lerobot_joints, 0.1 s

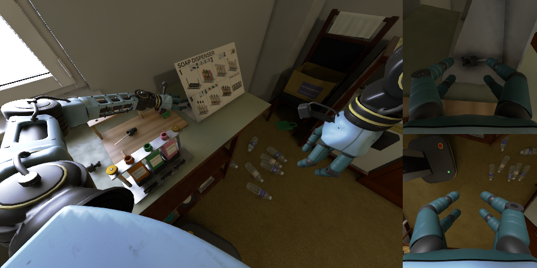R joints 104 45 -80 115 -72 104 -97, 387 -135 240, 0 -1 -100, 99 -17 0, 36, tips 19 -26 131, 19 26 131, -19 26 131, -19 -26 131. L joints 73 76 -96 84 -25 15 -154, 620 402 71, 81 -36 -47, -33 -93 15, 55, tips 19 36 131, 19 -35 131, -19 -36 131, -19 35 131. Torso joints 597. Base. Camera 122 35 532, 57 28 -77, 44 -90 0
{"right_j1.pos": 104.1, "right_j2.pos": 44.9, "right_j3.pos": -80.0, "right_j4.pos": 115.5, "right_j5.pos": -72.0, "right_j6.pos": 103.6, "right_j7.pos": -96.7, "right_grip.pos": 32, "right_thumb_x.pos": 18.7, "right_thumb_y.pos": -26.0, "right_thumb_z.pos": 131.4, "right_index_x.pos": 18.6, "right_index_y.pos": 26.4, "right_index_z.pos": 130.9, "right_middle_x.pos": -18.6, "right_middle_y.pos": 25.9, "right_middle_z.pos": 131.2, "right_ring_x.pos": -18.6, "right_ring_y.pos": -25.9, "right_ring_z.pos": 131.0, "left_j1.pos": 72.9, "left_j2.pos": 75.9, "left_j3.pos": -96.1, "left_j4.pos": 84.0, "left_j5.pos": -24.9, "left_j6.pos": 14.6, "left_j7.pos": -153.9, "left_grip.pos": 49, "left_thumb_x.pos": 18.8, "left_thumb_y.pos": 36.0, "left_thumb_z.pos": 131.2, "left_index_x.pos": 18.6, "left_index_y.pos": -35.4, "left_index_z.pos": 130.9, "left_middle_x.pos": -18.6, "left_middle_y.pos": -35.7, "left_middle_z.pos": 131.1, "left_ring_x.pos": -18.6, "left_ring_y.pos": 35.3, "left_ring_z.pos": 131.0, "t1.pos": 596.7, "forward.pos": 0.0, "left.pos": 0.0, "turn_left.pos": 0.0}

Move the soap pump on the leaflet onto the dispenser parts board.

{"right_j1.pos": 104.1, "right_j2.pos": 44.9, "right_j3.pos": -80.0, "right_j4.pos": 115.5, "right_j5.pos": -72.0, "right_j6.pos": 103.6, "right_j7.pos": -96.7, "right_grip.pos": 33, "right_thumb_x.pos": 18.8, "right_thumb_y.pos": -26.0, "right_thumb_z.pos": 131.4, "right_index_x.pos": 18.6, "right_index_y.pos": 26.5, "right_index_z.pos": 130.8, "right_middle_x.pos": -18.6, "right_middle_y.pos": 24.9, "right_middle_z.pos": 130.6, "right_ring_x.pos": -18.6, "right_ring_y.pos": -25.9, "right_ring_z.pos": 131.0, "left_j1.pos": 71.1, "left_j2.pos": 69.9, "left_j3.pos": -94.5, "left_j4.pos": 77.8, "left_j5.pos": -23.9, "left_j6.pos": 14.4, "left_j7.pos": -154.9, "left_grip.pos": 50, "left_thumb_x.pos": 18.8, "left_thumb_y.pos": 36.2, "left_thumb_z.pos": 131.2, "left_index_x.pos": 18.6, "left_index_y.pos": -36.0, "left_index_z.pos": 130.8, "left_middle_x.pos": -18.6, "left_middle_y.pos": -35.0, "left_middle_z.pos": 130.8, "left_ring_x.pos": -18.6, "left_ring_y.pos": 35.0, "left_ring_z.pos": 130.5, "t1.pos": 596.7, "forward.pos": 0.0, "left.pos": 0.0, "turn_left.pos": 0.0}
